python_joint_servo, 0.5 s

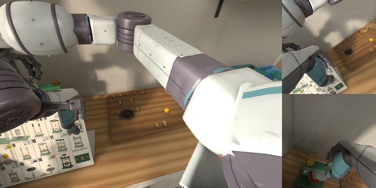R joints 119 31 -87 90 58 -103 103, 843 -130 319, 1 4 -100, 66 -75 -3, 37, tips 21 30 153, 33 86 155, 9 87 154. L joints 96 21 -66 132 53 -96 57, 499 -133 295, 0 0 -100, -76 65 0, 36, tips 22 -30 153, 33 -86 155, 9 -86 154. Torso joints 454. Base. Head -52 42. Camera 181 -66 638, 46 -59 -66, -79 -62 0
right.servo_j([2.085, 0.541, -1.522, 1.578, 1.014, -1.795, 1.805])
right.gripper.move(0.037)
right.move_thumb(0.021, 0.030, 0.153)
right.move_index(0.033, 0.086, 0.155)
right.move_middle(0.009, 0.087, 0.154)
left.servo_j([1.677, 0.372, -1.150, 2.309, 0.932, -1.676, 0.992])
left.gripper.move(0.036)
left.move_thumb(0.022, -0.030, 0.153)
left.move_index(0.033, -0.086, 0.155)
left.move_middle(0.009, -0.086, 0.154)
torso.move(0.454)
base.move(0.000, 0.000, 0.000)
head.move(-0.907, 0.726)

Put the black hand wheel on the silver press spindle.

right.servo_j([2.149, 0.536, -1.500, 1.557, 1.059, -1.837, 1.765])
right.gripper.move(0.036)
right.move_middle(0.009, 0.086, 0.154)
left.servo_j([1.676, 0.373, -1.151, 2.308, 0.931, -1.675, 0.992])
